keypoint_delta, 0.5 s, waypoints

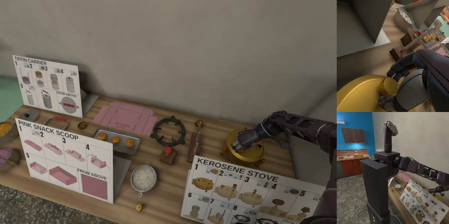R 323 652 306, -1 100 0, -99 -1 -15, 34, tips 13 16 104, 20 63 106, 5 63 105, -9 34 55, -18 33 50. Base. Camera 757, 0 78 62, 100 0 0

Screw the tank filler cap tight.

R499500501479500520524501479t500506500i500492500m500494500r500500500l500500500 B500500500
